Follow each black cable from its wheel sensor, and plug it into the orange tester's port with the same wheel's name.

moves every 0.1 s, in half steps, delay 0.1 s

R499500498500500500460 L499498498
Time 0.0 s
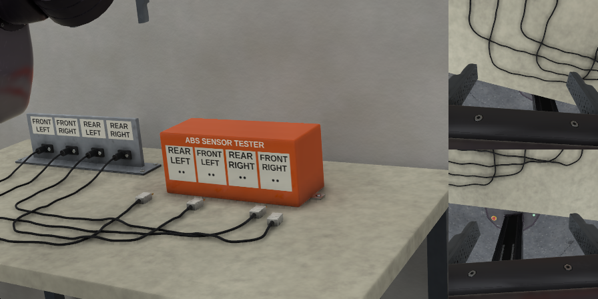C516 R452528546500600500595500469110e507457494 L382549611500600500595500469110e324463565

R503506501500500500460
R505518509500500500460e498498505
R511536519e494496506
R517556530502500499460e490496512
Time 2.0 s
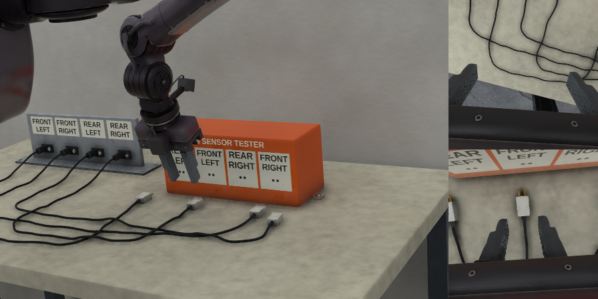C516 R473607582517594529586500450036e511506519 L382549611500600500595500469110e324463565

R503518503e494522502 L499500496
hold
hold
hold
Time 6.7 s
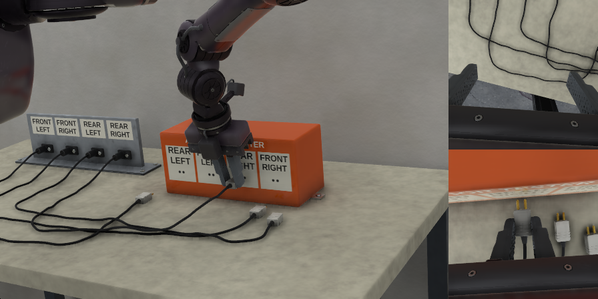C516 R495610580517594529586500450019e520509505 L382549611500600500595500469110e324463565

R509498512
R510498516502500499500
R512498521504500499500
R515498524506502498500
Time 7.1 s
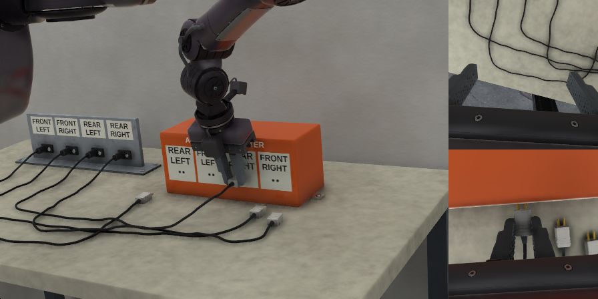C516 R496610582517594528587500450019e520510506 L382549611500600500595500469110e324463565

R517496528507502495500
R517496528
R511496519
R507496512506500500500
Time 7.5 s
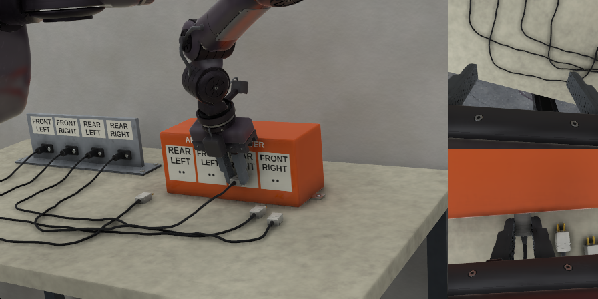C516 R497610583517594529587499450019e519510507 L382549611500600500595500469110e325464565

R503498501503500501500
R499498498e500496500
R497498497e499494503
R497498497
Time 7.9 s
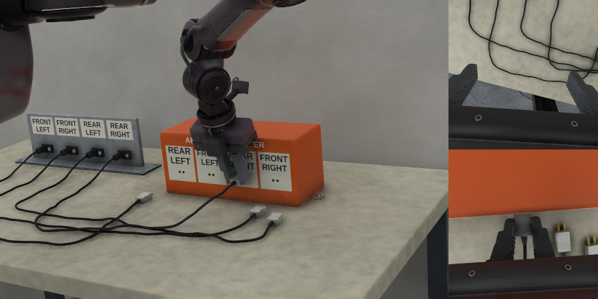C516 R497610583517594529586500450019e520510506 L382549611500600500595500469110e325464565

R497498497500500500500
hold
hold
R497498497500500500515
hold
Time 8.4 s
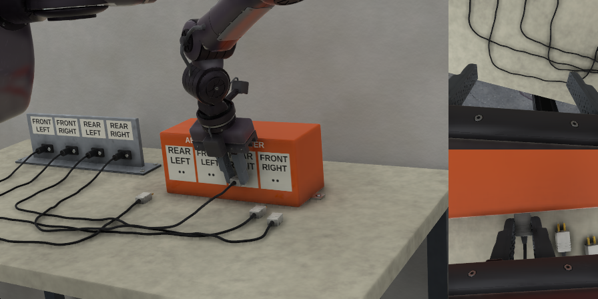C516 R497610583517594529586500450019e520509506 L382549611500600500595500469110e324463565

hold
hold
R499498496
hold
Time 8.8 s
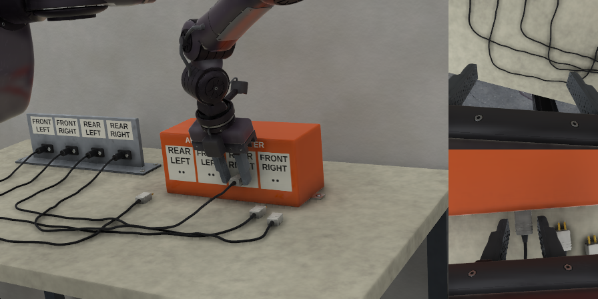C516 R496610583517594529586500450034e520509506 L382549611500600500595500469110e324463565

R499496498
R498488494
R497476486
R500470466
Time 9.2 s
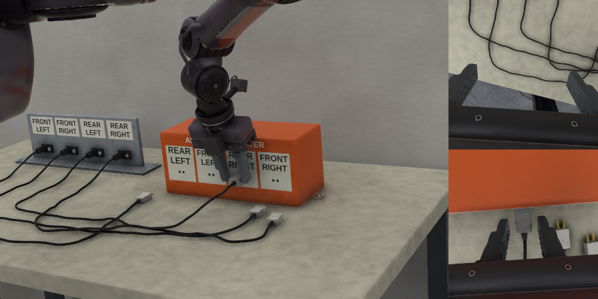C516 R496608582517594529586500450034e520509506 L382549611500600500595500469110e324463565

R507470444500498500500
R518482427502496499500
R525498423502494499500
R524520442
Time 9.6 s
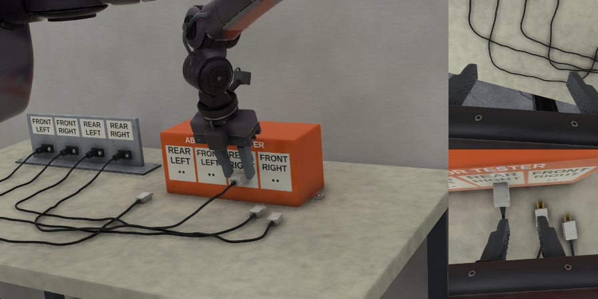C516 R499604570517594530587500452034e525507494 L382549611500600500595500469110e324463565

R519536470500498500500e504506482
R512534491
R504520505
R499510503
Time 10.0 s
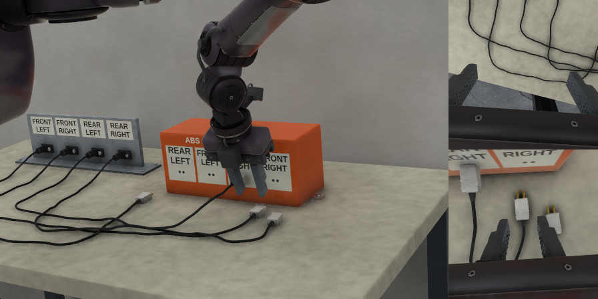C516 R503610564516594531588500453034e527508487 L382549611500600500595500469110e324464565

hold
hold
hold
R501510502
